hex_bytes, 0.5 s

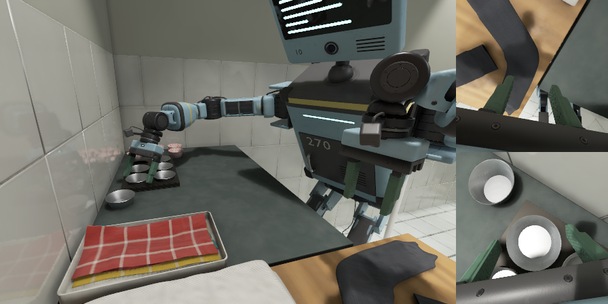R -308 320 695, -22 86 -45, -90 -1 43, 99. L 259 195 349, 0 100 0, -51 0 86, 55. Base. Camera 357, 1 30 95, 100 -3 0

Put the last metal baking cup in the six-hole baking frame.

9F17956B67627AD92A1A280080080080080080080A800800800
